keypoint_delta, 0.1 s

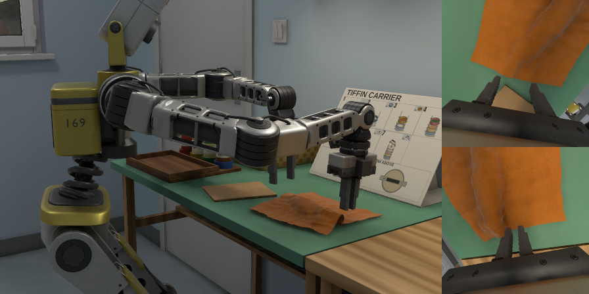R 293 398 1243, -7 100 -3, 84 8 54, 13. L 159 379 1425, 2 100 -1, -73 0 -69, 60. Base. Camera 446, 0 20 98, 100 1 0

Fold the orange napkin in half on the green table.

R504519502498500498498500498 L500500500 B500500500
